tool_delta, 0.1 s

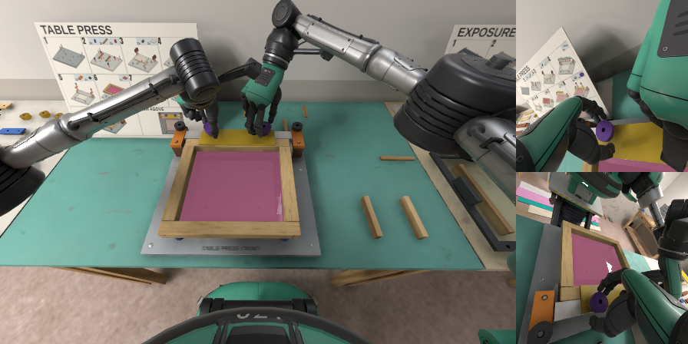R 17 336 386, 0 100 -1, -59 -1 -81, 45, tips 15 16 124, 24 77 125, 6 77 125, -10 40 66, -21 40 59. L -124 337 384, 0 100 1, 43 1 -90, 46, tips 15 -17 125, 24 -77 126, 6 -77 125, -10 -40 66, -22 -39 59. Base. Head 0 46. Camera 442, 0 82 57, 100 0 0

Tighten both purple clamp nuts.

R500500500500500500501t500500500i500500500m500500500r500500500l499500499 L499500501500500500499t500500500i501499500m500500500r500500500l500500500
